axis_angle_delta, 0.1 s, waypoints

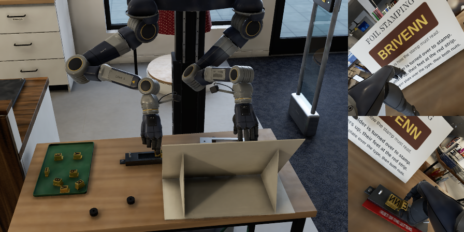R 419 -179 50, -1 1 -100, 100 2 -1, 11, tips 15 28 124, 15 63 125, 7 45 63, -10 42 56, -22 41 51. L 471 116 110, 0 -1 -100, -100 0 0, 96, tips 15 12 123, 21 -106 124, 4 -106 125, -13 -107 122, -28 -104 102. Base. Camera 1561 -200 927, -84 6 -54, 8 100 -1

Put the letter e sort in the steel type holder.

right position: 0.0 0.2 -0.2; rotation: 0.59 -0.46 -0.66 0.1; gripper: 0.0; thumb: 0.1 1.3 -0.4; index: 0.2 -1.3 -0.4; middle: 0.0 0.0 0.0; ring: 0.0 0.0 0.0; little: 0.1 -0.1 0.1
left position: 0.1 0.0 0.0; rotation: 0.99 0.05 0.15 0.5
base: 0.0 0.0 0.0
